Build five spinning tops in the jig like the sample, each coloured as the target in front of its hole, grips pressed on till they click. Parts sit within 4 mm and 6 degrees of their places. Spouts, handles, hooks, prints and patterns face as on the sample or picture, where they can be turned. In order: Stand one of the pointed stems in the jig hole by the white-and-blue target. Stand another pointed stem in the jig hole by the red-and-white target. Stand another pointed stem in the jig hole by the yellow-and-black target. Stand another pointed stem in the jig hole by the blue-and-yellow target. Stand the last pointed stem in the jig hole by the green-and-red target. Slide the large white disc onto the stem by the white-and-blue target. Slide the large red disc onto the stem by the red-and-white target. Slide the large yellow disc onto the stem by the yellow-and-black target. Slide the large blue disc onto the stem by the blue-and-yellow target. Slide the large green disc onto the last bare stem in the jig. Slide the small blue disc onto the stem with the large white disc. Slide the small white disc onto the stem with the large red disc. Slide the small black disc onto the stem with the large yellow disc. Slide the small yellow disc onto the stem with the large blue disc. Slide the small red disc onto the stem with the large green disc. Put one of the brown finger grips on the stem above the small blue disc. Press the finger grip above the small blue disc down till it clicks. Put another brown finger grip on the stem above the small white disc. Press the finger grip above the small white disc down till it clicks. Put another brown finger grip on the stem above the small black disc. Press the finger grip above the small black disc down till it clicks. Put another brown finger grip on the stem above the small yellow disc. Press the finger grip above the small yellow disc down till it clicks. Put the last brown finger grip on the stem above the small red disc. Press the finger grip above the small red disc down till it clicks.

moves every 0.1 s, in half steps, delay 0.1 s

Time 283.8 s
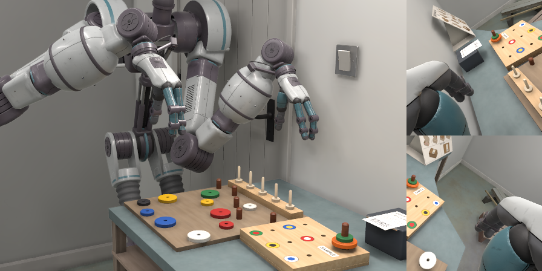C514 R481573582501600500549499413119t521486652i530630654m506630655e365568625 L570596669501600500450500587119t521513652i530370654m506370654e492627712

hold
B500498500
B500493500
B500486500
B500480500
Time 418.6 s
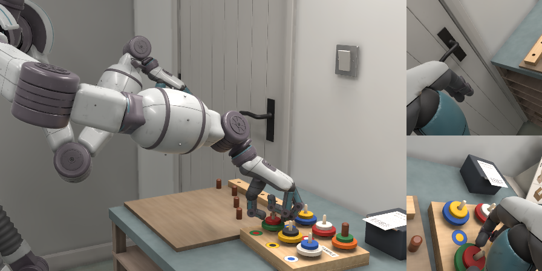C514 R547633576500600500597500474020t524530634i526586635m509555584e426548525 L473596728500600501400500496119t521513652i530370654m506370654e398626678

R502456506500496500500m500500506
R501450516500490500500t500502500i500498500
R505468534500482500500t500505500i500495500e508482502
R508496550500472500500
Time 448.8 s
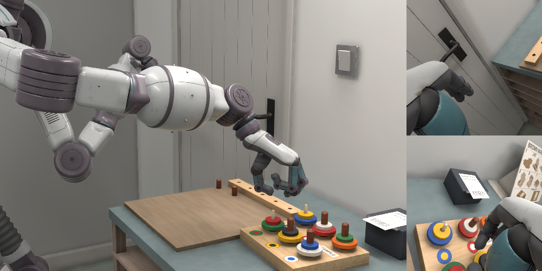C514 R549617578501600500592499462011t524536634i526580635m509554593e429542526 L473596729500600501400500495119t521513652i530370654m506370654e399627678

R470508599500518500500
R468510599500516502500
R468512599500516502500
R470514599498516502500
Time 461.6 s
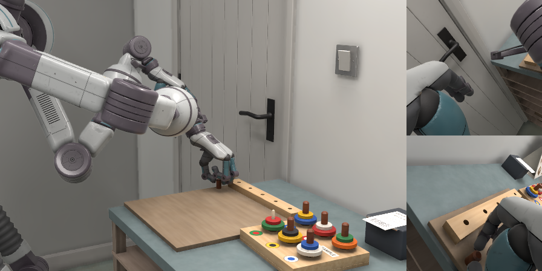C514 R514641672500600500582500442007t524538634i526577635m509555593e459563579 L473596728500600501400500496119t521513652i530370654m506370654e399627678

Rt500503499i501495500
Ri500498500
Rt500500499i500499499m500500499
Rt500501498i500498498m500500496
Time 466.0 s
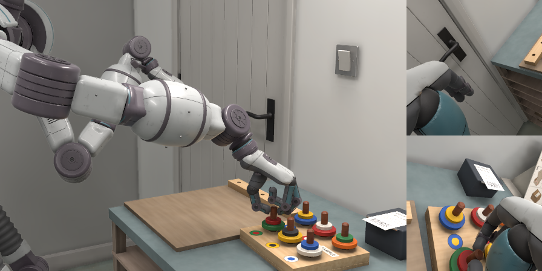C514 R548629575500600500597500474006t524539633i527574635m509556579e427544524 L473596728500600501400500496119t521513652i530370654m506370654e398627678

Rt500495501i499507500m500499504
Rt500496500i499505500m500500507
Rt500499500m500500507
R500498500t500502500m500500507
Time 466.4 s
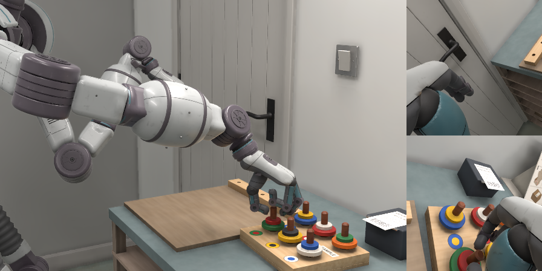C514 R548629575500600500597500474013t524535633i526580635m509555584e427544524 L473596728500600501400500496119t521513652i530370654m506370654e398627678

R500486500m500499506
R500474500i500498500m500499506
R500468500t500504500i500495500
R498472500
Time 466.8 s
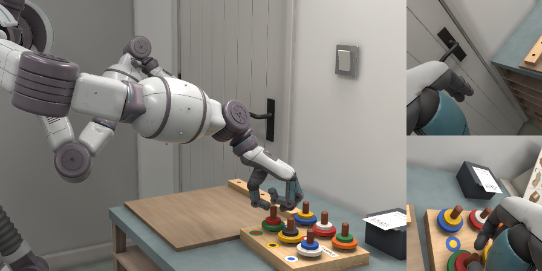C514 R548626575500600500597500474009t524537633i526579635m509554592e426543524 L473596728500600501400500496119t521513652i530370654m506370654e399627678

R498480500t500504500i501495500
Ri501495500
Rt500502500i501495500
R500504500t500503500i500495500
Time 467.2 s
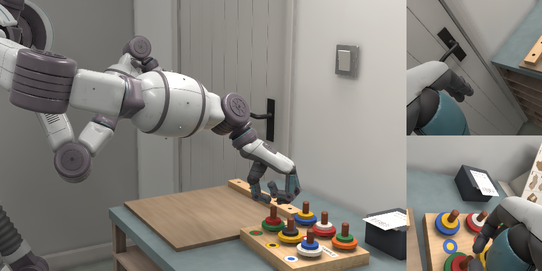C514 R547622575500600500597500474002t524541633i527572635m509554593e426541523 L473596728500600501400500496119t521513652i530370654m506370654e398627678

R500506500t500504500i500495500
R500506500t500504500i500495500
R500506500t500505500
R500508500t500505500
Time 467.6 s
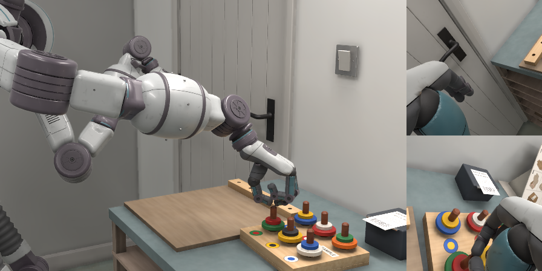C514 R547623575500600500597500474000t524545634i528566635m509554593e426542523 L473596728500600501400500496119t521513652i530370654m506370654e398627678

R500514500t500505500
R500522500t500500499
R498534498t501502498i501497499m500500499
R498546498t501504498i501495498m500499496
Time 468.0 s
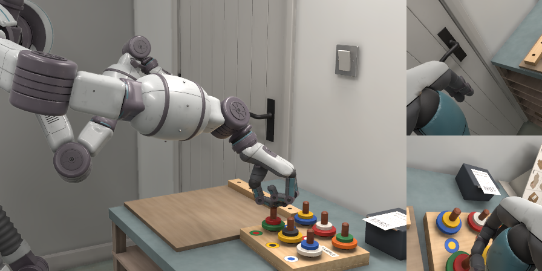C514 R547624576500600500596500474000t524548632i528565634m509554593e426542524 L473596729500600500400500496119t521513652i530370654m506370654e398627678

R498552498
R498558500m500500496
R498558498m500500496
R496558498m500500496
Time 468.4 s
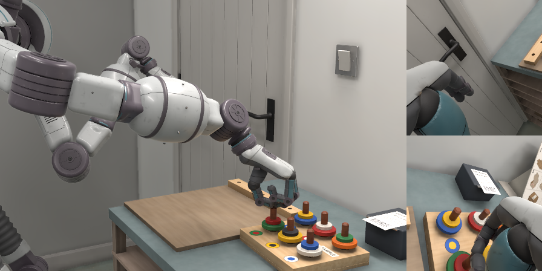C514 R548625575502600501596499473000t524548630i528564632m509554588e426543524 L472596729501600500400501496119t521513652i530370654m506370654e398627678

hold
Rm500500496
R498554498t501505501m500500497
R498544498t500498503i499503503m499500500
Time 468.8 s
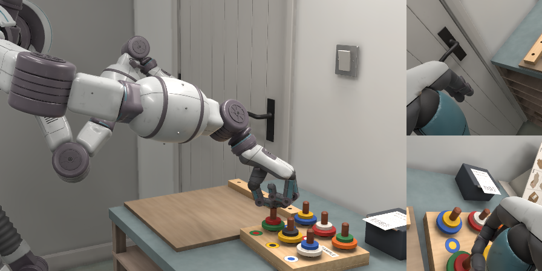C514 R548625575502600501596499473000t524548630i528564632m509554584e426543524 L472596729501600500400501496119t521513652i530370654m506370654e398627678

R498528500t500487504i497517504m500500506
R498498500t500479504i497520504m500500504
R498464498t500477504i496526504m500500503e496476494
R494426500t501481503i498516501m500501506e490462488
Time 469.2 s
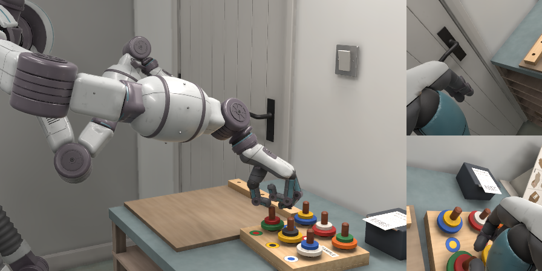C514 R547624576500600500597501474012t524535632i526581635m509553587e426543523 L473597728500600501400500495119t521513652i530370654m506370654e398627678

R484404505t500493500i499507500e483460483
R462412513t500499500m500501504e475466479
R447424514
R443442514
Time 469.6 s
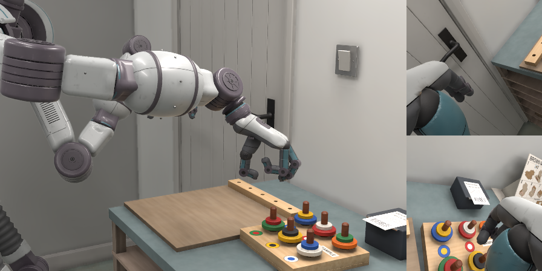C514 R542605577501600500597499474029t524524633i524592635m509554593e422535520 L473596729501600500400501496119t521513652i530370654m506370654e399626678

R448454512t500501500
R458466510
R472478509
R486492505
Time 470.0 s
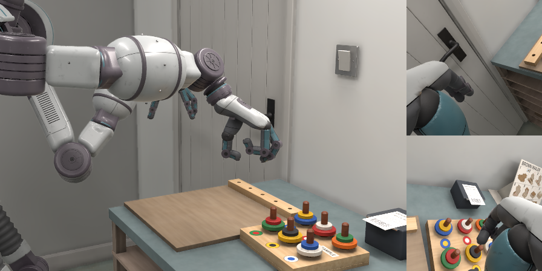C514 R531595579501600500597499474028t524525633i524592635m509554593e415532515 L473596728500600500400500496119t521513652i530370654m506370654e398626678

R496500502
hold
hold
hold
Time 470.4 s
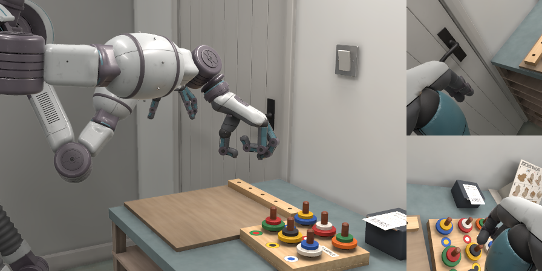C514 R530595580500600500597500474027t524525633i524592635m509554593e414531514 L473596728500600501400500496119t521513652i530370654m506370654e398626678

R500502500
hold
hold
hold
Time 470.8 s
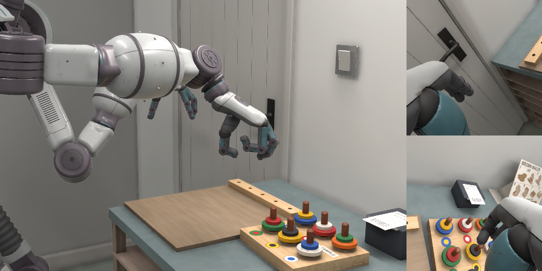C514 R530595580500600500597500474027t524525633i524592635m509554593e414531514 L473596728500600501400500496119t521513652i530370654m506370654e398626678

hold
hold
hold
hold
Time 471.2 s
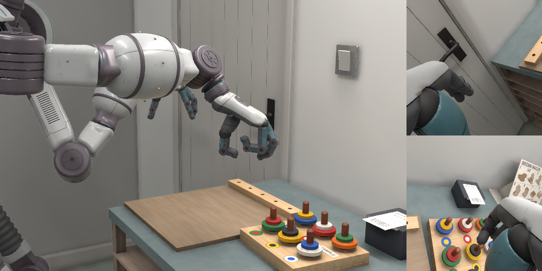C514 R531595580500600500597500474027t524525633i524592635m509554593e415531514 L473596728500600501400500496119t521513652i530370654m506370654e398626678

done
